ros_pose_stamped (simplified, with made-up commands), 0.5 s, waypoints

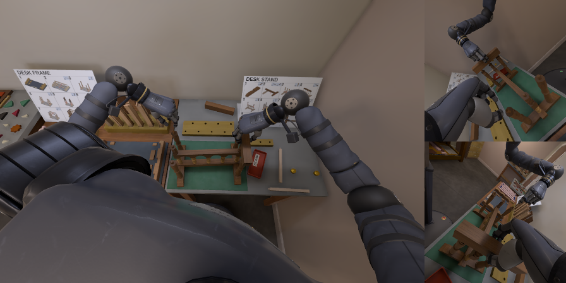R 423 50 270, -1 2 -100, -47 88 2, 27, tips 15 24 124, 23 65 125, 6 66 125, -10 43 56, -22 42 51. L 341 337 292, 3 -8 -100, -27 96 -8, 10, tips 15 -29 124, 15 -64 125, 6 -43 74, -10 -41 65, -21 -39 59. Base. Head 27 62. Camera 108 30 801, 42 22 -88, 46 -89 0
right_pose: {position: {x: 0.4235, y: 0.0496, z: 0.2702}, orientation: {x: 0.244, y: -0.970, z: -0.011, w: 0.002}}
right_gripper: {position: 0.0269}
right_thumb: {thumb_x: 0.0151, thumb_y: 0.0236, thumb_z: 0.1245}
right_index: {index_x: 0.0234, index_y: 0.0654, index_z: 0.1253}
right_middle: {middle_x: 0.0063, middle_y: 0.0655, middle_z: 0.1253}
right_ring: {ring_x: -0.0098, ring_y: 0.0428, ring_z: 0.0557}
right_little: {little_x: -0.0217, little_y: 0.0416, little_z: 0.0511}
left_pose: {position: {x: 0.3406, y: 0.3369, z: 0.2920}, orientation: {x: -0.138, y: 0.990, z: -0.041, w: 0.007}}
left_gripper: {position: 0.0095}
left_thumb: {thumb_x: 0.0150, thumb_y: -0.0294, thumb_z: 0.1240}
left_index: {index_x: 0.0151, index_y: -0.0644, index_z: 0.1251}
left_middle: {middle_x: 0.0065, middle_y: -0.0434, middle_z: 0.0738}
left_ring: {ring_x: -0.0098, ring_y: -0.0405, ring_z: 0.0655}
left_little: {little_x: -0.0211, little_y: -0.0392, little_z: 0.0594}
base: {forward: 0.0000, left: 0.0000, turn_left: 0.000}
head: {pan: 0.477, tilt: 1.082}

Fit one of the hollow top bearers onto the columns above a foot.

right_pose: {position: {x: 0.4233, y: 0.0491, z: 0.2669}, orientation: {x: 0.243, y: -0.970, z: -0.010, w: 0.002}}
right_gripper: {position: 0.0118}
right_thumb: {thumb_x: 0.0164, thumb_y: 0.0335, thumb_z: 0.1225}
right_index: {index_x: 0.0223, index_y: 0.0609, index_z: 0.1239}
right_middle: {middle_x: 0.0061, middle_y: 0.0611, middle_z: 0.1239}
right_ring: {ring_x: -0.0100, ring_y: 0.0426, ring_z: 0.0557}
right_little: {little_x: -0.0212, little_y: 0.0412, little_z: 0.0516}
left_pose: {position: {x: 0.3405, y: 0.3369, z: 0.2920}, orientation: {x: -0.138, y: 0.990, z: -0.041, w: 0.007}}
left_gripper: {position: 0.0092}
left_thumb: {thumb_x: 0.0156, thumb_y: -0.0294, thumb_z: 0.1240}
left_index: {index_x: 0.0149, index_y: -0.0641, index_z: 0.1250}
left_middle: {middle_x: 0.0064, middle_y: -0.0436, middle_z: 0.0740}
left_ring: {ring_x: -0.0098, ring_y: -0.0406, ring_z: 0.0654}
left_little: {little_x: -0.0208, little_y: -0.0392, little_z: 0.0594}
